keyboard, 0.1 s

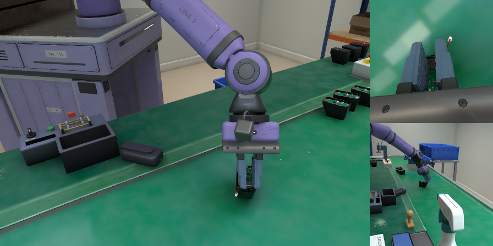R 96 356 388, -4 87 -49, -100 0 9, 13. Camera 413, -3 51 86, 100 5 0

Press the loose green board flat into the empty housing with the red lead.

> s1 e1 j1 x6
